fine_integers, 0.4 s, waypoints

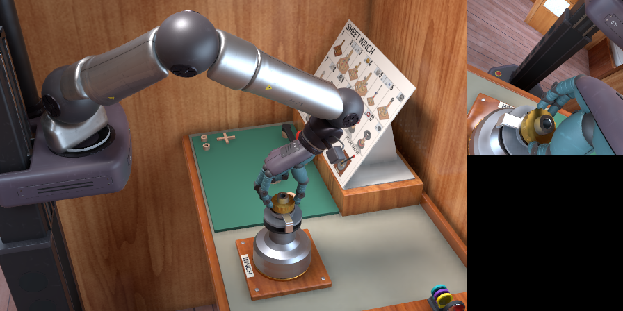R 456 -153 195, 0 0 -100, -98 17 0, 41, tips 14 18 124, 25 74 125, 6 74 125, -9 40 59, -21 40 54. Base. Camera 206 -1041 954, 14 81 -57, 98 -19 -3
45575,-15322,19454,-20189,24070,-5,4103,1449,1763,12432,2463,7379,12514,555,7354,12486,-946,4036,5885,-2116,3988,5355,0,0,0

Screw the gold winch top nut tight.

45521,-15242,19445,-13495,28394,0,2628,1648,3869,12031,2263,6228,12313,649,6304,12284,-951,4085,5769,-2139,4167,5116,11,-9,-3
